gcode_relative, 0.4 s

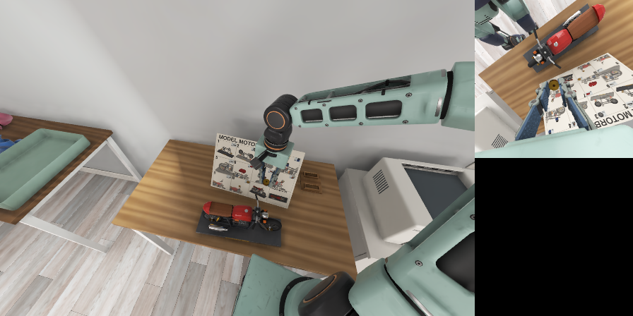R 339 194 300, 1 0 -100, 11 99 0, 24. Base. Camera -9 165 803, 60 25 -76, 38 -92 0

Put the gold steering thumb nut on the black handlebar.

G91 G1 X-66.4 Y-0.3 Z-51.3 A0.1 B0.1 C13.2 S11.8
